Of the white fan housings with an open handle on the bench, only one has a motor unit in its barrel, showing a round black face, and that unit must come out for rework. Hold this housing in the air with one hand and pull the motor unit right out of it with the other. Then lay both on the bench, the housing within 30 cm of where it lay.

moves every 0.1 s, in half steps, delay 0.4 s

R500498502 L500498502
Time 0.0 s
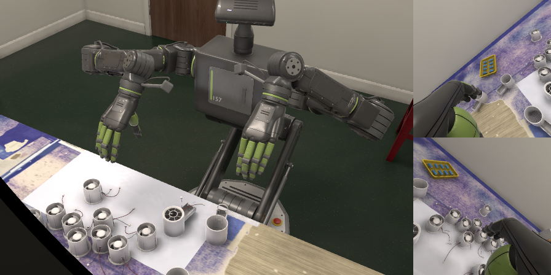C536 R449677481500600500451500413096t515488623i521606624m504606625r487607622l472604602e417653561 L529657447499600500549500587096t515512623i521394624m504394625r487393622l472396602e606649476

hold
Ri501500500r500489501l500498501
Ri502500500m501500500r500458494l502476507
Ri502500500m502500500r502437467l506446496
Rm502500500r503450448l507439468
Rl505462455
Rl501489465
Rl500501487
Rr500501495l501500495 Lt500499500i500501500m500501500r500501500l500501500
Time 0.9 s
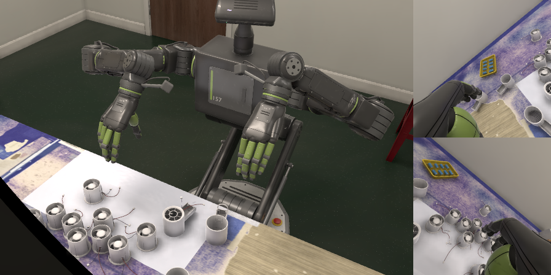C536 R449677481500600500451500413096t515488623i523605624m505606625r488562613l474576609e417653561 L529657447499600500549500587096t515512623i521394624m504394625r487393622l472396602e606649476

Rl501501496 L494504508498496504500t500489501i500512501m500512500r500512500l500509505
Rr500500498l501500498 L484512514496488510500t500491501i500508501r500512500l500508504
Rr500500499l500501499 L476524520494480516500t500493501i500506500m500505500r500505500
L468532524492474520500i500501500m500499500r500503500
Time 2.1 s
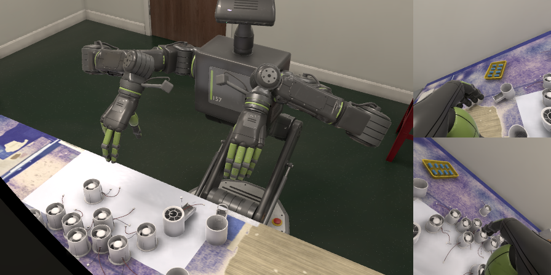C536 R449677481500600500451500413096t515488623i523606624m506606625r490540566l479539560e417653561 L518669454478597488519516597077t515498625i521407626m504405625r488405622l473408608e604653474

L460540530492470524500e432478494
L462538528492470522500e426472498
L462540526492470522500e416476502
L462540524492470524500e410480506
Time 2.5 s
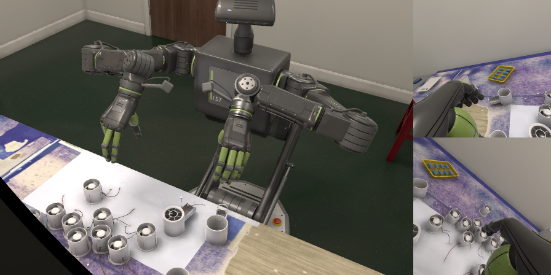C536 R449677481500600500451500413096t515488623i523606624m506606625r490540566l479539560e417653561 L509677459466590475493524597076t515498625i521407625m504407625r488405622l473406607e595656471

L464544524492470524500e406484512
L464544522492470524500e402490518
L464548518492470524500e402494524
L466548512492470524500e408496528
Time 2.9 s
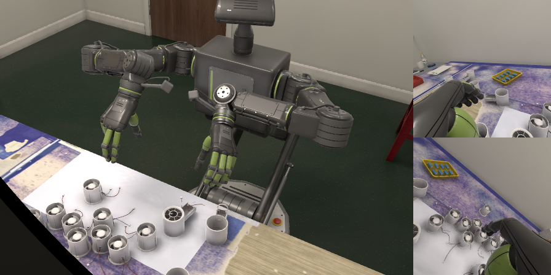C536 R449677481500600500451500413096t515488623i523606624m506606625r490540566l479539560e417653561 L500686464458582461468527591079t515500624i521406625m504407625r488405622l472405607e578651470

L472550502492470524500e418504528
L478554494492470522500e430518524
L484548490492474520500e446526518
L490536488494480516500e464524512
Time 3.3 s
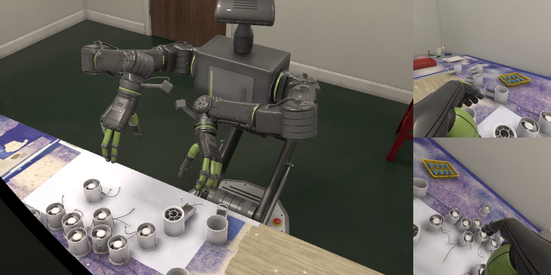C536 R449677481500600500451500413096t515488623i523606624m506606625r490540566l479539560e417653561 L493695467455572448446525581079t515500624i521406625m504407625r488405622l472405607e557648474

L496520492498488510500e482514506
hold
hold
hold
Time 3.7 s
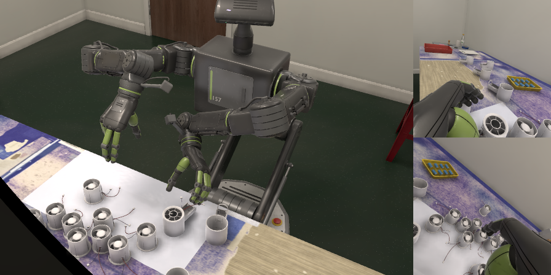C536 R448677481500600500451500413096t515488623i523606624m506606625r490540566l479539560e417653561 L486706467457561433426519565079t515500624i521406625m504407625r488405622l472405607e542652479

hold
hold
L504496502
hold
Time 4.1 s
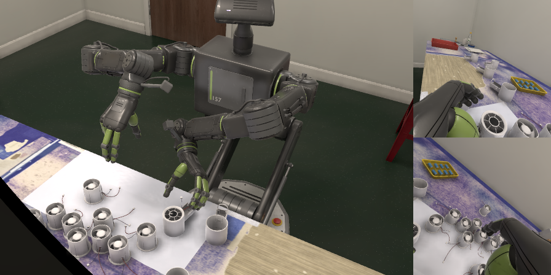C536 R448677481500600500451500413096t515488623i523606624m506606625r490540566l479539560e417653561 L485710465459557429421516559079t515500624i521406625m504407625r488405622l472405607e539653480

hold
L502500498
L500514492e494496504
L496530486e484498510
L492540480e482512508
L490548478
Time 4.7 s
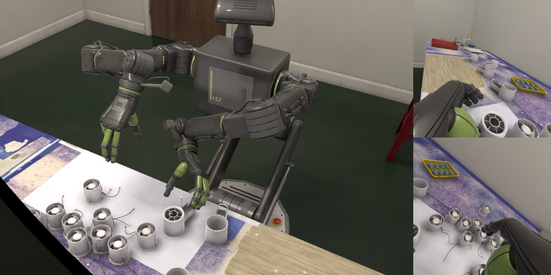C536 R448677481500600500451500413096t515488623i523606624m506606625r490540566l479539560e417653561 L486710465459557429421516559079t515500624i521406625m504407625r488405622l472405607e539653480

L490546478
L490538482
L494528488
L496518492
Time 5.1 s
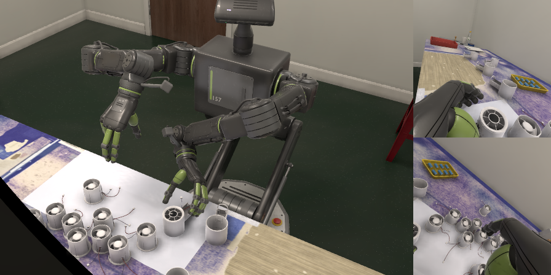C536 R448677481500600500451500413096t515488623i523606624m506606625r490540566l479539560e417653561 L484716462459557429421516559079t515500624i521406625m504407625r488405622l472405607e537654481

L500508496
L502502500
hold
hold
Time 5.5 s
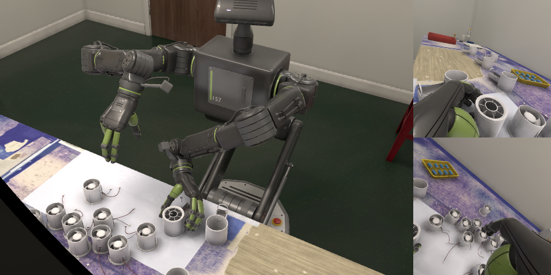C536 R448677481500600500451500413096t515488623i523606624m506606625r490540566l479539560e417653561 L482725458459557429421516559079t515500624i521406625m504407625r488405622l472405607e535660481

hold
hold
hold
hold
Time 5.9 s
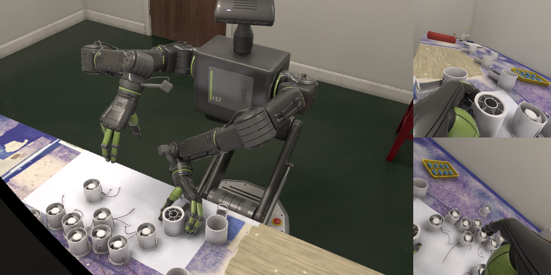C536 R448677481500600500451500413096t515488623i523606624m506606625r490540566l479539560e417653561 L482726457459557429421516559079t515500624i521406625m504407625r488405622l472405607e535661481

hold
hold
hold
Rt500506501i500491501m500493500 Lt500495500i500506500m500505500r500505500l500504502
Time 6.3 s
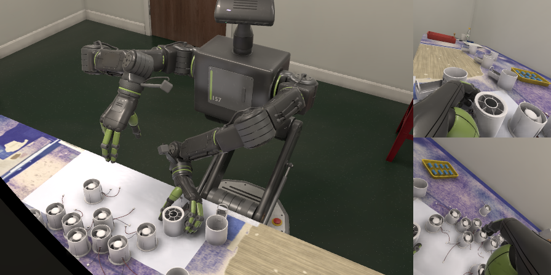C536 R448677481500600500451500413096t515488623i523606624m506606625r490540566l479539560e417653561 L482726458459557429421516559079t515500624i521406625m504407625r488405622l472405607e535661481

Rt500512501i500485501m500488500
Rt500514501i501486500m500488500 Li500506500m500505500r500505500
Rt500506500i501496500m500490500 Lt500496500i500506500m500505500r500505500l500507501
Rt500505500i500498500m500495500 Lt500496500i500506500m500505500r500505500l500507501
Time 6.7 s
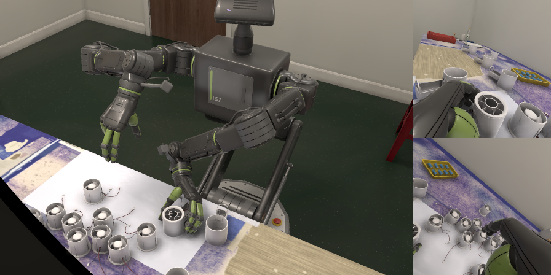C536 R448677481500600500451500413096t515488623i523606624m506606625r490540566l479539560e417653561 L482726458459557429421516559079t515500624i521406625m504407625r488405622l472405607e535661481

Rt500504500i500498500m500499500 Lt500496500i500505500m500505500r500505500l500507501
Rt500512500i499493500m500497500r500500498l500500498 Lt500496500i500505500m500505500r500505500l499506500
Rt500506500i500498500r500500499l500500499 L502498500500500502500t500496500i500505500m500505500r500505500l499506500
Rt500498500i500502500m500499500r500500501 Lt500501500i500500501m500505500r500505500l498506500
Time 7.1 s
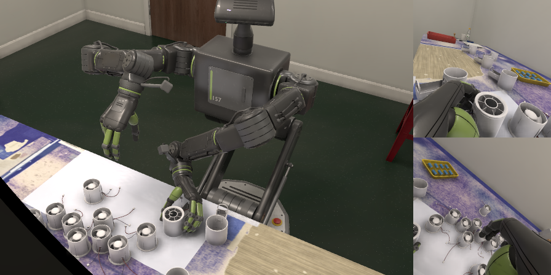C536 R448677481500600500451500413075t515501624i524590625m506593625r490540566l479539560e417653561 L482726458459557429421516559067t515495624i521414625m504413625r488412622l473410609e535661481

Rr500500501l500500501 Li500499500m500505500r500505500l498507501
Lt500499500i500501500m500501500r500505500l498505501
Lt501478498i500511499m500505499
Lt503459491i500521496m500509497
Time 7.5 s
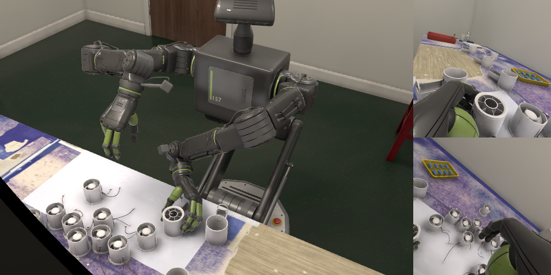C536 R448677481500600500451500413064t515509624i523586625m506590625r490540565l479539559e417653561 L482726457459557429421516559058t515492624i521418625m504418625r488418622l474416609e535661481

Lt505447482i499528493m500515495r500502500l498504500
R500496504 L500496502t505449482i499529493m500517496r500503500l498506500
R494486514 L500484502t505450482i499530493r500504500
R492474520 L500466500t505449481i499532492m501519495r500507498l498505500
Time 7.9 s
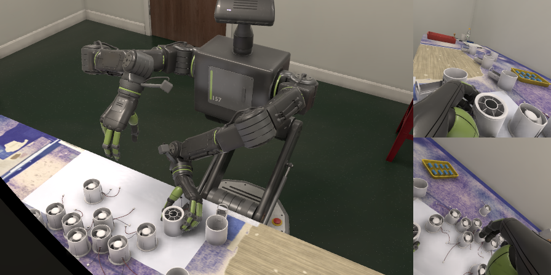C536 R448677481500600500451500413070t515505624i524589625m506589625r490540566l479539560e417653561 L482726457459557429421516559058t515493624i521419626m504422626r488424622l475420609e535661481

R506466512498500500500 L504448500500506500500t505448480i499533492m501520495r500507498l499504500
R528468496 L504440500500514500500
R554484470498500502500 L502438500500520500500t505447479i500533491m501521494r501506499l499503500
R572500448 L500444502502524500500
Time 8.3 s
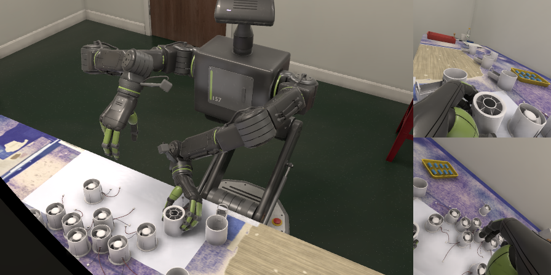C536 R448676482500600500451500413070t515505624i524589625m506589625r490540566l479539560e416653562 L482725458459557429421515559052t515487624i521419625m503421626r488426622l474425609e535660481

R576508440498500502500 L492454510502526498500
R574512442 L482466518500526498500
R572520444 L478480522500522500500
R566530450498500502500 L482492518500514500500
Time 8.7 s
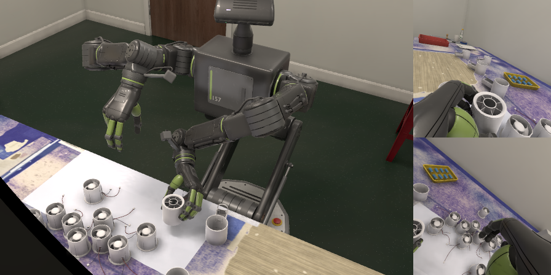C536 R451670482500600499451499413070t515505624i524589625m506589625r490540566l479539560e419649559 L481714458454557432425516564052t516487625i520420626m503422626r487427621l473429609e541650480

R548544464 L490498510
R528552480498500500500 L498498504500502500500
R510546494 L500498502t504446479i500534491m501521495r500506499l500501500
R504532502
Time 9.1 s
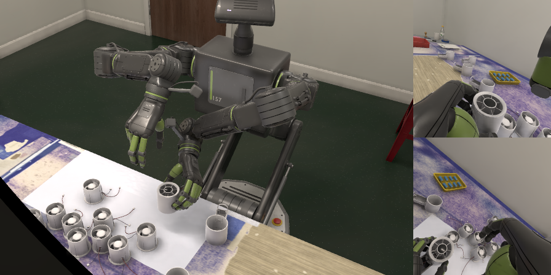C536 R469674468499600499451498413070t515505624i524589625m506589625r490540566l479539560e431648545 L478706461442559444440516579052t517488625i521420625m503422626r488428621l472430609e545643480

R500516504
R500504502 Lt504445478i498534491m501522494r501506499l500501500
hold
hold
